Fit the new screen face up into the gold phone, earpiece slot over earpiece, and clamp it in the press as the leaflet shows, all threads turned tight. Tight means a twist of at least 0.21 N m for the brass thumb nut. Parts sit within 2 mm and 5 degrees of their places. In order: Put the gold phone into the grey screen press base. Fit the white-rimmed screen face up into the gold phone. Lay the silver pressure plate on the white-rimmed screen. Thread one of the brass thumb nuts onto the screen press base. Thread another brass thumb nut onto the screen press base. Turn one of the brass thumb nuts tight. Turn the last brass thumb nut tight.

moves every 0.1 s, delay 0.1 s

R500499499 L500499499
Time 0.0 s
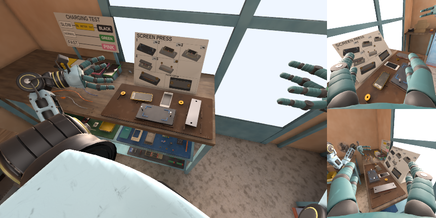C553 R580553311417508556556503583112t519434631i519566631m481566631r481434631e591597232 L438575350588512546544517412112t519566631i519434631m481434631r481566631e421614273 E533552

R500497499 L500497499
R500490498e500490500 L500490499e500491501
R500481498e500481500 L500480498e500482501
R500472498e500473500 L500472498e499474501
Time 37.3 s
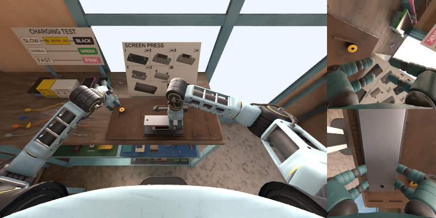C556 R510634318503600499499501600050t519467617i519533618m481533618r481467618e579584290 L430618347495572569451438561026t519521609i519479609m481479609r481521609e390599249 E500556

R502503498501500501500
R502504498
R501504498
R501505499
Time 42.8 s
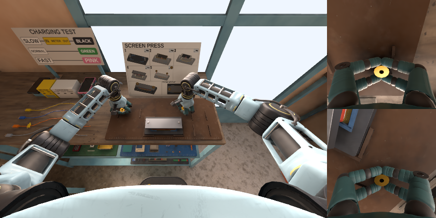C556 R525649345500600500450500586000t519494610i519507610m481513609r481491609e579582291 L437650342500600500400500500000t519506609i519493610m481493610r481507610e404597273 E500556

Rt500503496 Lt500494496i500510493m500510493r500490493
Rt500504498i500494496m500494497r500506497
Rm500496498
R501498498 Lt500495497i500507495
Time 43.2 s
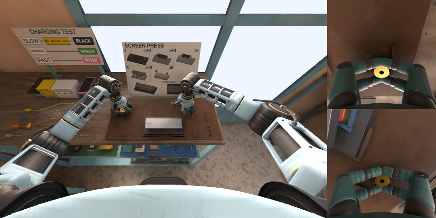C556 R525649345500600500450500586000t519494607i519506608m481508607r481495607e579582291 L437650342500600500400500500000t519504608i519496607m481496607r481504607e404597272 E500556

Rt500504498i500494496m500497499
Ri500493496r500504498
Rt500504497m500496498
Rt500505497i500493495
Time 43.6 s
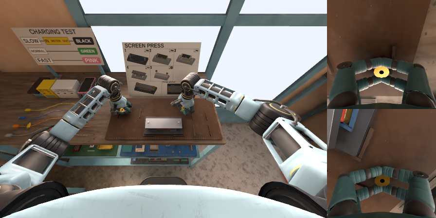C556 R525649345500600500450500586000t519495608i519507608m481506606r481497606e579582291 L437650342500600500400500500000t519504608i519496608m481496608r481504607e404597272 E500556

Ri500494496m500495497r500504497
Ri500495497m500497498r500503498
R501497499t500503498r500504498 L501496499
R501492499m500496498 L500491498
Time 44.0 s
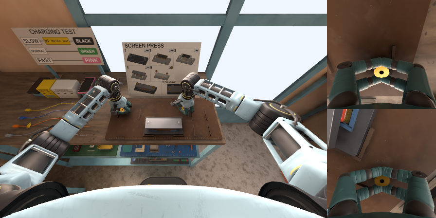C556 R526649345500600500450500586000t519497608i519504608m481506606r481497607e579582291 L437650342500600500400500500000t519504608i519496608m481496608r481504607e404597272 E500556

R501484499 L500482499
R500476499 L500473499
R499468496500499500500 L506464495
R497461491500498500500 L517459489e495488509
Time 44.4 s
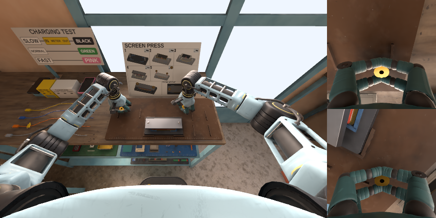C556 R526645345500600500450500586000t519496608i519504608m481506607r481497607e580581291 L437645342501600500400501500000t519504608i519496608m481496608r481504607e404596273 E500556

R495464483500494500500t500504498i500494496 L532465480500499500500e495487510
R492474476500487500500t500504497m500495496r500505496 L546478471499498500500e500491510
R490487471499482499500t500505497i500492495m500494496r500506496 L554491465499497500500e506496509
R490495470499478499500i500492494r500507495 L559497463499496500500e514503508
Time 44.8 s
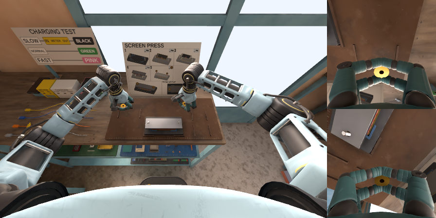C556 R524634341499600501445499583000t519497608i519504608m481506607r481497607e584577291 L446634337500600501400500499000t519504608i519496608m481496608r481504607e402593275 E500556

R490498471499478500500r500506495 L559499463
R490499471500477500500i500493495r500506496 L558499464499497499500
R490500470500478500500 L551500468499497499500
R489500469500477500500t500504497i500494496m500496497r500504497 L541501474
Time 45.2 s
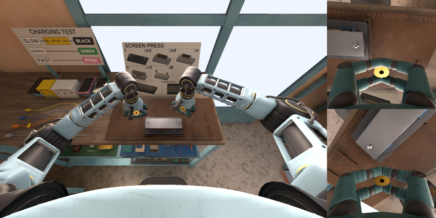C556 R521633331500600501425500567000t519497608i519504608m481506607r481498607e586577290 L465633326500600501400500495000t519504608i519496608m481496608r481504607e407595278 E500556

R489500470499480500500t500503498i500495497m500497498r500503498 L528503481
R490501472499483500500 L517505488
R492503478499488500500 L508507493
R494506485i500496497 L504506497
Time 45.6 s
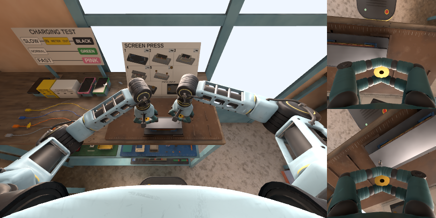C556 R517633322500600501412500547000t519497609i519504609m481506607r481498608e587578290 L476634319500600500400500493000t519504608i519496608m481496608r481504607e414598279 E500556

R497507492m500497499 L501504498
R499506496 L500502499
hold
R500501499
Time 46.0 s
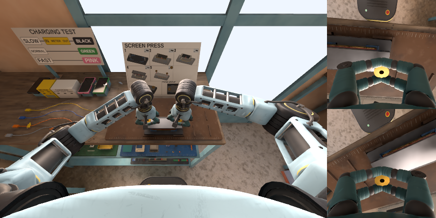C556 R516635318500600500409500541000t519497609i519504609m481506608r481498608e587579289 L477636318500600500400500493000t519504608i519496608m481496608r481504607e414599278 E500556

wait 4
L499499499
hold
hold
hold
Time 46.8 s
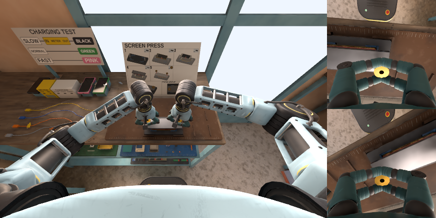C556 R516635318500600500409500542000t519497609i519504609m481506608r481498608e587579289 L477636318500600500400500493000t519504608i519496608m481496608r481504607e414599278 E500556

L500500499
R501501500 L499502500
R501503500e501497501 L499503500
R502505500e501496502 L499504500
R501505500 L499505500
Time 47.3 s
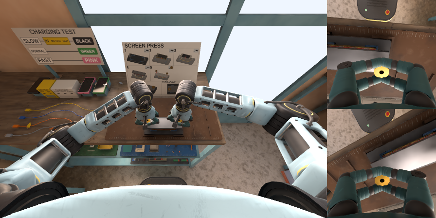C556 R516636318500600500409500542000t519497609i519504609m481506608r481498608e587579289 L477637318500600500400500493000t519504608i519496608m481496608r481504607e414599278 E500556

R501505499 L499505499
R500505499 L499505499
R500506499 L500505499
R500506499 L500505499
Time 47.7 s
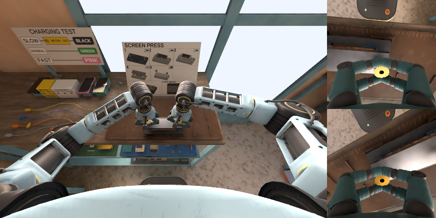C556 R516637318500600500409500542000t519497609i519504609m481506608r481498608e587578290 L476638318500600500400500493000t519504608i519496608m481496608r481504607e414599278 E500556

L500504499501500500500
hold
Ri500495497m500497498
Ri500495496m500496497r500504497
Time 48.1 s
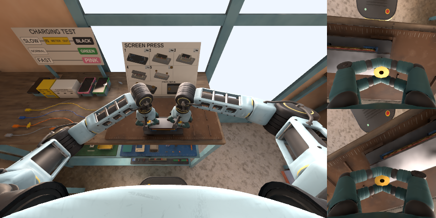C556 R516639318500600500409500542000t519497608i519504609m481506608r481498608e587578290 L477639319500600500400500493000t519504608i519496608m481497607r481503607e414599277 E500556

Ri500494496m500495497
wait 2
R500501499500515500500m500496497 L499501499500511500500t500496497i500507495m500506495r500494496
R499501499500532500500 L499501499500524500500i500506496m500506496r500495497
R499501499500553500500i500495497m500497498r500503498 L499501499500544500500
R499500499500566500500 L499501499500561500500t500497498m500505497
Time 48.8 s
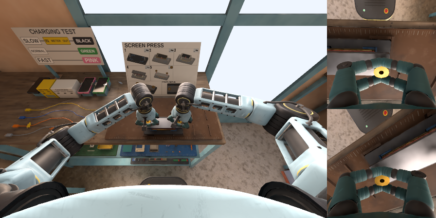C556 R516639318500600500416500553000t519497608i519504609m481505608r481498608e587579289 L477639319500600500400500503000t519504608i519496608m481497608r481503607e413598278 E500556

R499500499500574500500 L499501499500572500500i500505497r500496498
R499501499500577500500 L499501499500576500500
R499501499500578500500t500502498 L499501499500577500500
R500501499500578500500i500496497 L499501499500578500500
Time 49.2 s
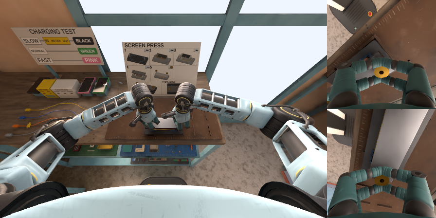C556 R516639318500600500479500598000t519497609i519504609m481506608r481498608e586583288 L477639319500600500428500570000t519504608i519496608m481497608r481503607e410593282 E500556

R500501500500577499500 L499501499500578500500
R500501499500577499500 L499501499500578500500
R500501499500578499500t500503498i500495496m500496497r500504497e493518490 L499501499500578500500
R500500499500578500500 L499501500500578500500
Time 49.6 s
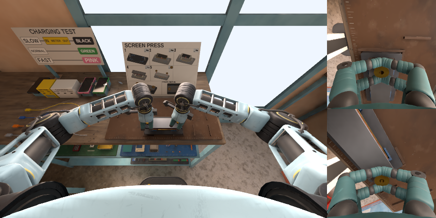C556 R516639318500600500562500578000t519496608i519504608m481506608r481498608e585587286 L477639319500600500509500600000t519504608i519496608m481497608r481503607e408587285 E500556

R500500499500578500500 L499501500499578500500
R500501499501578500500 L499501500500578500500
R500501499500577499500 L499501499500578500500
R500501498500577500500e495511493 L499501499500578500500
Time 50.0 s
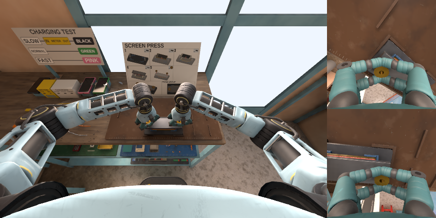C556 R516639319500600499600500500000t519496608i519504608m481506608r481498608e582593282 L477640319500600500583500555000t519504608i519496608m481497608r481503607e407582288 E500556

R500501498500577500500e498504497 L499501500499578500500
R500500498500578500500e500502499 L499501500499578500500
R500500498500578499500e500501500 L499501500499578500500m500504497
R500501498500577500500e499501500 L499501499500578499500
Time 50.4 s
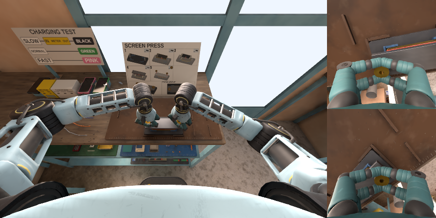C556 R516639319499600500563500422000t519496608i519504608m481506608r481498608e581595281 L477640318499600500595501469000t519504608i519496608m481497608r481503607e407578290 E500556

R500501498500577500500e499501499 L499501499500578499500
R500500498500577500500e500500500 L499501499500577500500
R500500498500577500500e499501500 L499501499500577500500
R500500498500577500500t500505498i500495497m500495497r500505497e499501500 L499501499499578500500
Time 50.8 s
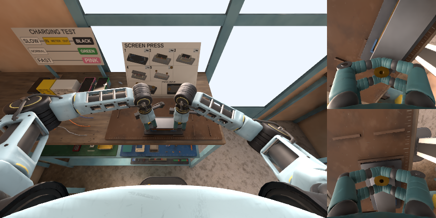C556 R516639318499600500478500402000t519496608i519503608m481506608r481498608e581596280 L477640318500600501536501407000t519504608i519496608m481497608r481503607e406574291 E500556

R500500498500577500500t500504498i500496497m500496497r500504497e500499501 L499501499499578500500
R499500498500576500500 L499501499500576500500
R499501498500568500500 L499501499500564500500
R499501498500557500500 L499501499500549500500
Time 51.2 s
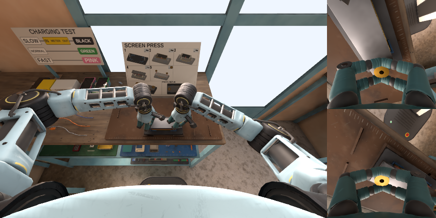C556 R516639318500600500411500455000t519497609i519503608m481506608r481498608e581596280 L477640318500600500450500413000t519504608i519496608m481497608r481503607e406570292 E500556

R499501498500538500500 L499501499500531500500
R499501498500520500500t500504497i500495496m500495497 Lr500497498
R499500499500501500500t500501498i500499498m500498498r500501498 L499501499500499500500t500500499i500501498m500500498r500500499
R499500499500484500500t500494500i500506500m500504500r500494500 L499501499500484500500t500506500i500495500m500494500r500506501
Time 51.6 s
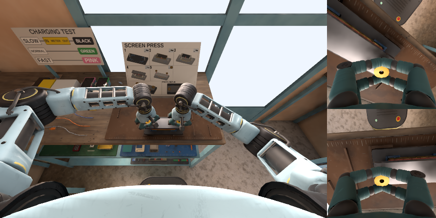C556 R516639318500600500400500506000t519497609i519503608m481506608r481498608e579599278 L477640319500600501418501443000t519504608i519496608m481497608r481503607e406568293 E500556

R499500499500462500500t500490500i500510501m500508501r500489501 L499501499500462500500t500510501i500490501m500490501r500510502
R499500499500443500500t500490501i500510501m500509502r500489502 L499501499500444500500t500510502i500490502m500490502r500510502
R500500498500431500500t500492501i500509502m500508502r500490502 L499500499500431500500t500508502i500491502m500491502r500509502
R500499499500426500500t500497501i500504501 L500499500500427500500t500502500i500493501m500496500r500504500
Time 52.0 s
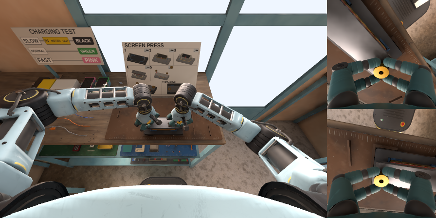C556 R516639318500600500404500473007t519488608i519511608m481511608r481489608e581596280 L477640318500600501441500419007t519512609i519489608m481489609r481511609e406570293 E500556

R501499499500426500500m500501500r500498500 L500499499500425500500i500498501m500499500r500501500
R500499499500425500500t500501500i500499500r500501500 L500499499500425500500i500501500
R500499499500425500500 L500500498500425500500m500501500r500499500
R500499499500425500500m500499500 L500500499500425500500
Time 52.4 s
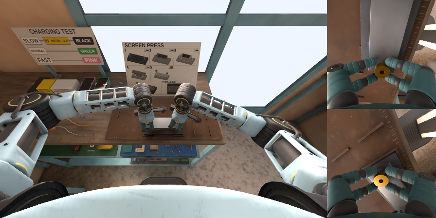C556 R516639318500600500457500410013t519485609i519515609m481515609r481485609e584591283 L477640318499600500523500403014t519515609i519484609m481485609r481515609e406573291 E500556

R500499499500425500500 L500500499500425500500
R500499499500426501500 L500499499501425500500
R500499499500426501500 L500499499501425500500
R501499500500425500500 L500500499500425500500
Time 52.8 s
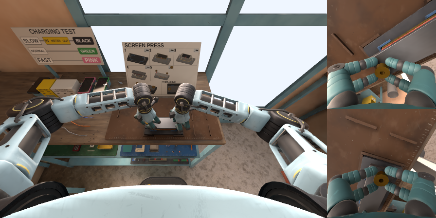C556 R516639318500600500531500405012t519486609i519514609m481514609r481486609e585585286 L477640318500600499583500445013t519514609i519486609m481486609r481514609e406577290 E500556

R500499499500425500500 L500500499500425500500
R500499499500425500500 L500500499500425500500
R500499499500425500500 L500500499500425501500
R500499499500425500500 L500499499500424501500
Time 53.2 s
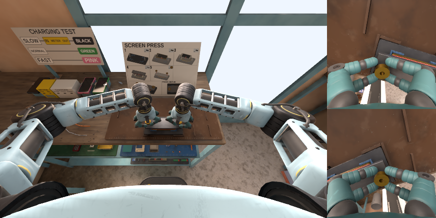C556 R516639318500600500596500473012t519486609i519514609m481514609r481486609e586580289 L476640318501600499592500539012t519514609i519486609m481486609r481514609e406581288 E500556

R500499499500425500500 L500499499500424501500
R500499499500425500500 L500499499500425500500
R500499499500426500500 L500500499500425500500e505518490
R501500499500425500500 L500500499500425500500
